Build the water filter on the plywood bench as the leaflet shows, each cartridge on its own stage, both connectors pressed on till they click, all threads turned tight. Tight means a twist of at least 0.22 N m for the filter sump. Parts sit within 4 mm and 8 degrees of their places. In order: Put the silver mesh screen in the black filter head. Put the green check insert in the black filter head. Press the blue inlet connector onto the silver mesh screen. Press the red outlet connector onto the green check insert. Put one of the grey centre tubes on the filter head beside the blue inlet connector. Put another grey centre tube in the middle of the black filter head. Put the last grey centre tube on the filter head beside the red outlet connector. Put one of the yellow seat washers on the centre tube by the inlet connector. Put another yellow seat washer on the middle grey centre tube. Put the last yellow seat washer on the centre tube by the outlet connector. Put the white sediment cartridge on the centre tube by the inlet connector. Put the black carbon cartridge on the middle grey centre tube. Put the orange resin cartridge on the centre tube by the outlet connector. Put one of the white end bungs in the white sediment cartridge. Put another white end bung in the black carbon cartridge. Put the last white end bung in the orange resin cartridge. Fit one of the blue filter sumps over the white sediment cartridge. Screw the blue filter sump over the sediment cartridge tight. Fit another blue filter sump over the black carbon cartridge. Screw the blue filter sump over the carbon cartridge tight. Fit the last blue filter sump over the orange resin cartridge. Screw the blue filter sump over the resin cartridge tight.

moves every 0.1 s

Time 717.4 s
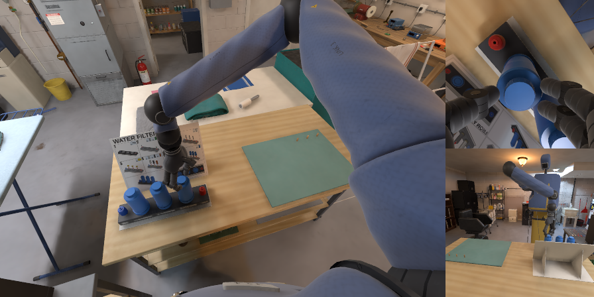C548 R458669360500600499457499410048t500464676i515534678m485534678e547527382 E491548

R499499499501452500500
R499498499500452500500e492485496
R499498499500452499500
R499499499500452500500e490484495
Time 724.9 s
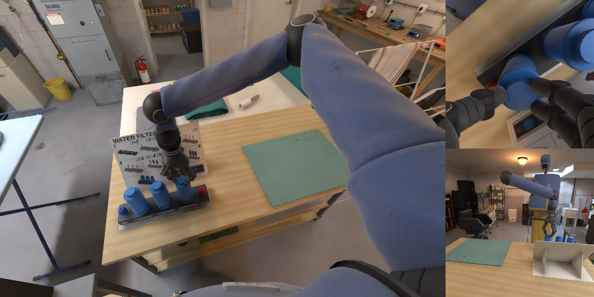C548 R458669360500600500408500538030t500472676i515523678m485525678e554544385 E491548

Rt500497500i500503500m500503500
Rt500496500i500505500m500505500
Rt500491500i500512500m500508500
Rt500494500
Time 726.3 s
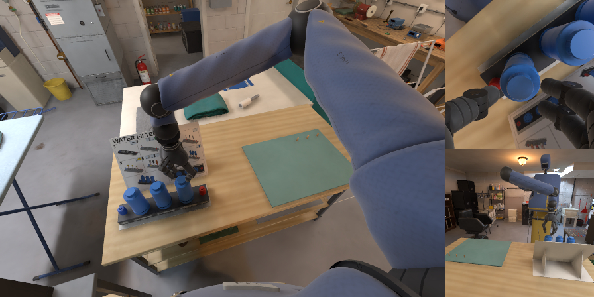C548 R458662360500600500408500539049t500464676i515535678m485534678e554536384 E491548

R499465499e502463495
R499466498e505475496
R500468499e505480496
R499476500e503480496
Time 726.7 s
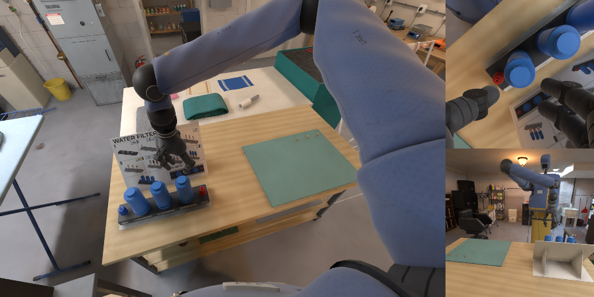C548 R458647360500600501408499539049t500464676i515535678m485534678e555523382 E491548

R499485499e501483496
R499492498e501491498
Re502498500
hold
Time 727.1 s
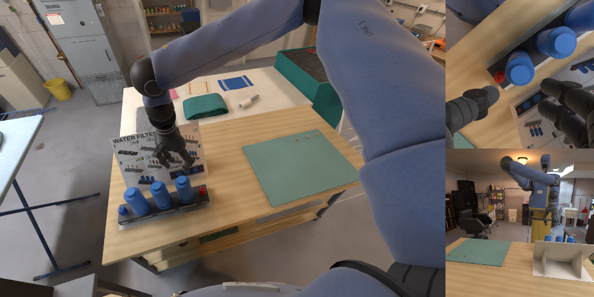C548 R458644360500600500408500539049t500464676i515535678m485534678e555517381 E491548

hold
hold
hold
hold
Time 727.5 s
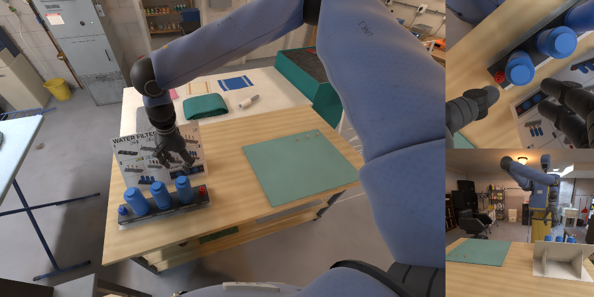C548 R458644360500600500408500539049t500464676i515535678m485534678e555517381 E491548

hold
hold
hold
hold
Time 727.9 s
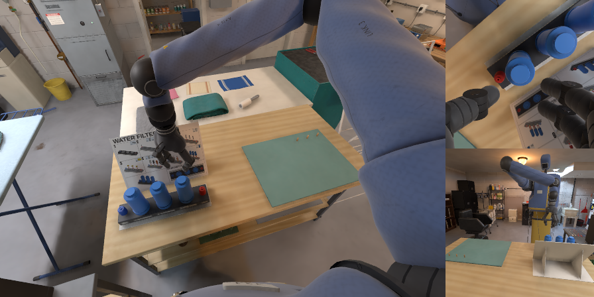C548 R458644360500600500408500539049t500464676i515535678m485534678e555517381 E491548

done
